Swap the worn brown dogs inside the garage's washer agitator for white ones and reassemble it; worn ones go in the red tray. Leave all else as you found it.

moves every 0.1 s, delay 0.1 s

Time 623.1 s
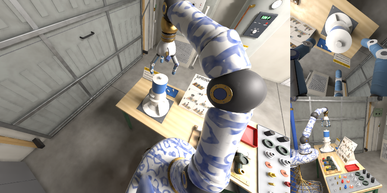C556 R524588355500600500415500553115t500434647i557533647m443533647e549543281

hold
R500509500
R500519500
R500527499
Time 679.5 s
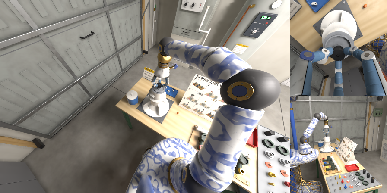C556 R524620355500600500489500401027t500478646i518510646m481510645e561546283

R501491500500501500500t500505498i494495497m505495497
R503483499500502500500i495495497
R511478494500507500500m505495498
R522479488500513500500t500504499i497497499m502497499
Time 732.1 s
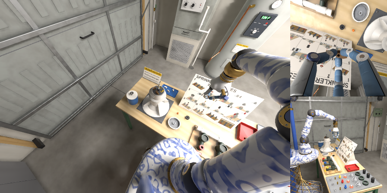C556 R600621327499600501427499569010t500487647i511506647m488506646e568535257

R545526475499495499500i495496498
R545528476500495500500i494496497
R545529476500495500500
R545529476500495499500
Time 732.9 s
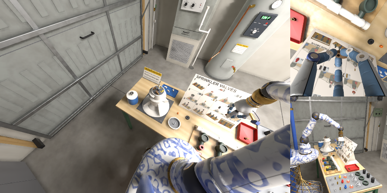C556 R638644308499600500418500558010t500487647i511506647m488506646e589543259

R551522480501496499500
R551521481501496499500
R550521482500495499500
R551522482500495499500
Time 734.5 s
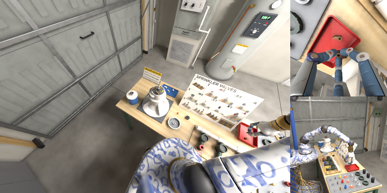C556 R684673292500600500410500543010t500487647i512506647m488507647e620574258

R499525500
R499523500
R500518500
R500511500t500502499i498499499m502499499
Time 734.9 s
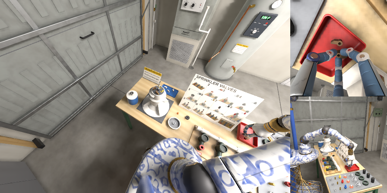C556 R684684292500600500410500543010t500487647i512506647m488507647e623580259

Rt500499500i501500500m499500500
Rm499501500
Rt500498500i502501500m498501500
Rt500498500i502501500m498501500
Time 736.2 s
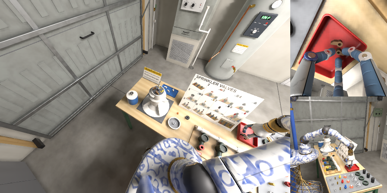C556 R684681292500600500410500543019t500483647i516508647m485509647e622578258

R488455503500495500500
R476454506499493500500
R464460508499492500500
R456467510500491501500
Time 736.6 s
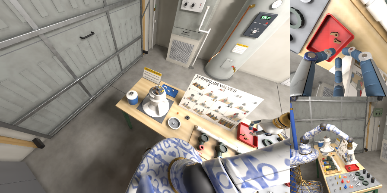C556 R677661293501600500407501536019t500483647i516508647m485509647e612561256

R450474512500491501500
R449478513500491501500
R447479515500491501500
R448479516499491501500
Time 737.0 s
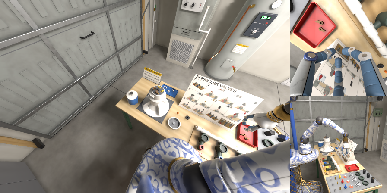C556 R659652297501600500403501526019t500483647i516509647m485509647e602551254

R450478518499491501500
R451476519500492501500
R452475520500492501500
R453473521500491501500
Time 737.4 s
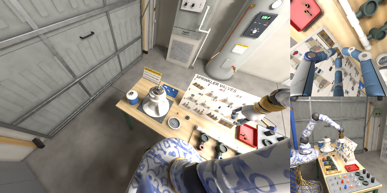C556 R636641305501600500401501512019t500483647i516509647m485509647e584539253

R455472522500491501500
R456472523500492501500
R456472524500492501500
R456473524500491501500
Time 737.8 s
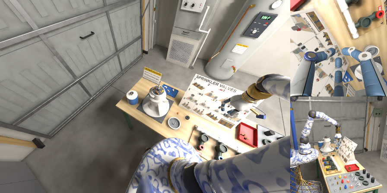C556 R617630314501600500400501500019t500483647i516509647m485509647e573535252

R455475525500491501500
R454477525500492501500
R453479525500492501500
R453480525500491500500
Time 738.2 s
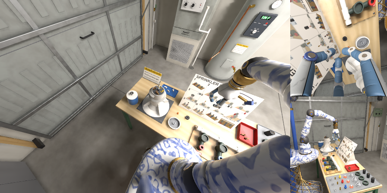C556 R601621323500600500401500489019t500483647i516509647m485509647e568533252

R452484525500491500500
R450486525500492501500
R449489525500492501500
R449491524500492501500
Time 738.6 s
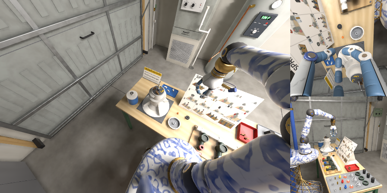C556 R580613333501600500403501477019t500483647i516509647m485509647e564533255

R449493524500491501500
R448495524500491501500
R448498524501492501500
R448500522501492501500
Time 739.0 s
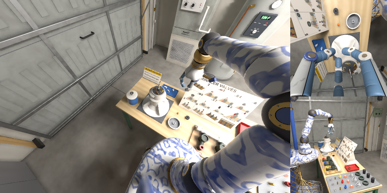C556 R556610344500600499407500464019t500483647i516509647m484509647e563536266

R448501521501492500500
R448503522500492500500
R448506521500492501500
R451508519501492501500
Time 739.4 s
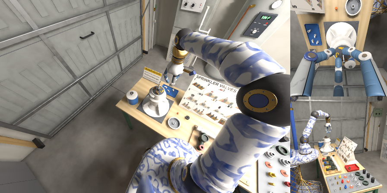C556 R535611353501600499412500453019t500483647i516509647m484509647e559542278

R459510515501493501500
R470510511501495500500
R485506506
R495502502500499500500
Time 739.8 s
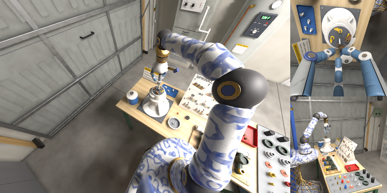C556 R519615358501600500416500445019t500483647i516509647m484509647e554547286

hold
hold
hold
hold
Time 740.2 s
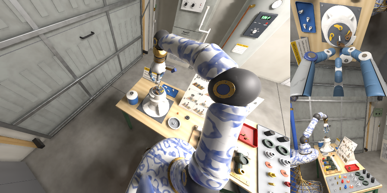C556 R519615359501600500416500445019t500483647i516509647m484509647e554547286

R500507500
R499515499
R499521499
R500523499
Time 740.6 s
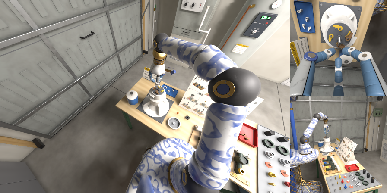C556 R518620358500600500416500445019t500483647i516509647m484509647e555548287

R500523500
R500522500
R500519500
R500514500
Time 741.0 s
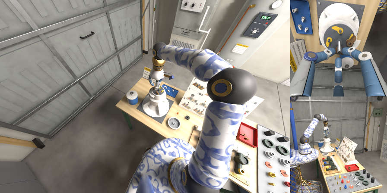C556 R518630358501600500416500445019t500483647i516509647m484509647e555549289

R500508500
hold
hold
Rt500503500i497498500m503499500
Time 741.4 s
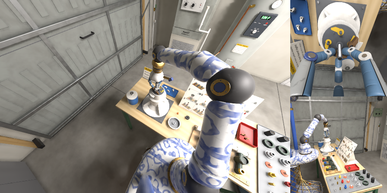C556 R518632359500600500416500445019t500483647i515508647m485509647e555550289

Rt500505500i495497500m505498500
Rt500505500i495497500
Rt500506500i494497500m505497500
Rt500502499i497499498m502498499
Rt500505497i493496495m506496496
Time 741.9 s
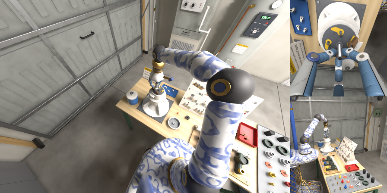C556 R518632359500600500416500445011t500487648i512506648m488507648e555550289

Ri492496495m507496496
Ri493496496
hold
hold
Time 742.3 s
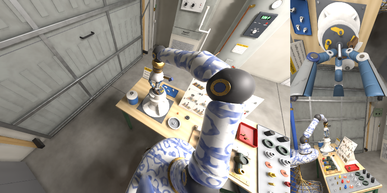C556 R518632359500600500416500445010t500487647i511506647m488507647e555550289

R500488500
R500476500
R500468499
R501467500
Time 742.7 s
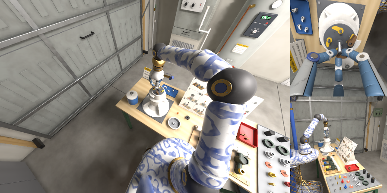C556 R518625359500600500416500445010t500487647i511506647m489507647e555548287

R503470500500501500500
R507476498500502500500
R520482493500506500500
R534487488500510500500
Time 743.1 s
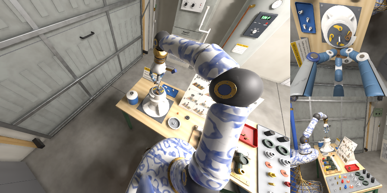C556 R520614358500600500415500447010t500487647i511506647m489507647e556545283

R546491483500513500500
R552494481500515500500
R554496479499516500500
R555498478499516500500
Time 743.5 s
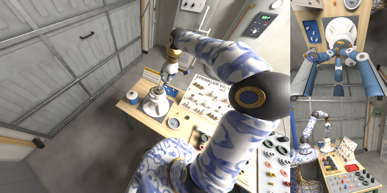C556 R537611352500600501408500462010t500487647i511506647m489507647e560540274

R554500478499516500500
R554501478500516500500
R554503477500516499500
R554506477499516499500
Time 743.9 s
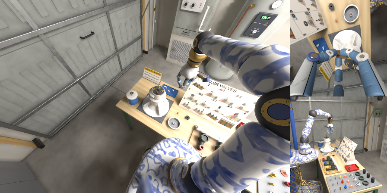C556 R559611343499600501401499484010t500487647i511506647m489507647e563535263

R554508477499516499500
R553510477499516500500i495496497
R552512476500516500500
R552514475500516499500
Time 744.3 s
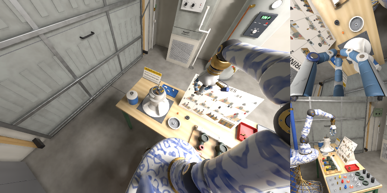C556 R584614333499600500401499511010t500487647i511506647m489507647e565534256

R550516475499516499500
R550518476499516499500
R549521476500516499500
R549523476500516499500
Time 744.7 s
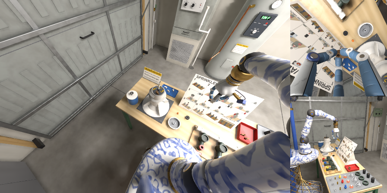C556 R603620324500600500405500530010t500487647i512506647m489507647e569534255

R548524476500517500500
R548525477500517500500
R547526478500516499500
R548527479500516499500
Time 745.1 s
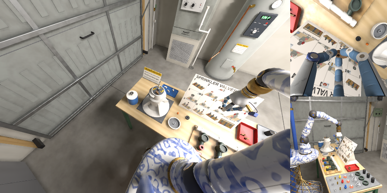C556 R625632313499600500416499555010t500487647i512506647m489507647e580538256

R548527480500516499500i494497497m505495496
R549527481500516499500
R549526482500516499500e533520503
R550525483500516499500e535524503
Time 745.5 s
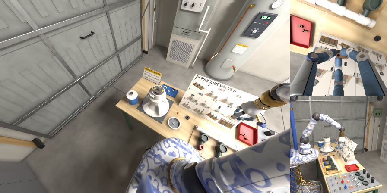C556 R646643305499600500431500572010t500487647i512506647m489506646e593545258

R550524485500516499500
R551524487500516499500
R551524488500516500500
R552526489500516499500
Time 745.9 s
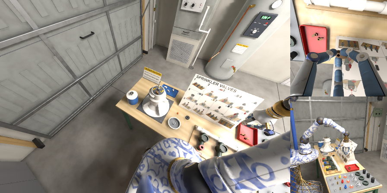C556 R667653299499600500449500586010t500487647i511506647m489506646e608558260

R549529491500516499500t500506497m506497497
R545532493500516499500
R532534495501514499500
R518531498501511499500
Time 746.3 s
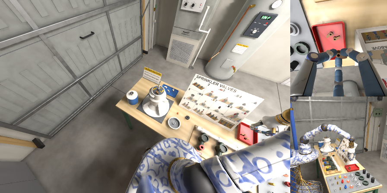C556 R684664296499600499468500595009t500487646i511506647m489507646e617572262

R508519500
R502507501500502499500
hold
hold
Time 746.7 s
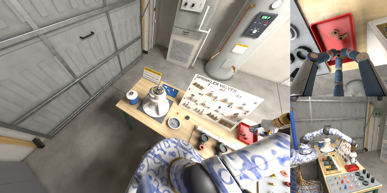C556 R689672295499600500477500597009t500488646i512506647m489507646e621580263

R500508501
R500518501
R500524500
R500524500
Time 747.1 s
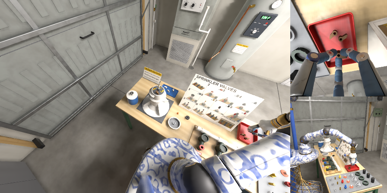C556 R689676295500600500478500597009t500488646i512506647m489507646e622582263

R500521500
R500516500t500504498i496497498m504497498
R500509500t500501499i498499499m501499499
Rt500499500i501500500m499500500
